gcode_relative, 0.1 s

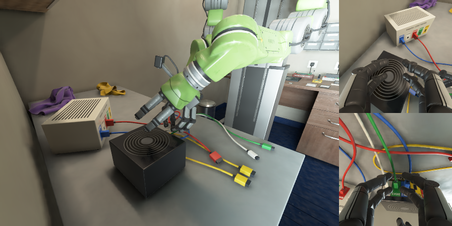R 594 -3 72, 45 -9 -89, 1 100 -9, 20, tips 18 -14 145, 18 21 145, -18 17 146, -18 -15 145. L 703 16 148, 37 -63 -68, -88 -47 -5, 28, tips 19 22 147, 18 -22 146, -18 -26 148, -18 25 148. Base. Camera 913 319 325, -62 -66 -41, -72 69 -2

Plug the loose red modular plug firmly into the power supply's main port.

T1 G91 G1 X-4.6 Y-8.9 Z11.1 A2.4 B0.2 C1.1 S15.6
T1 M100 (thumb) 0.0 -12.2 4.0
T1 M100 (index) 0.0 10.2 5.2
T1 M100 (middle) 0.0 16.4 5.9
T1 M100 (ring) 0.0 -15.6 5.9
T2 G91 G1 X-13.5 Y16.0 Z-4.1 A6.2 B-0.6 C-2.9 S28.1
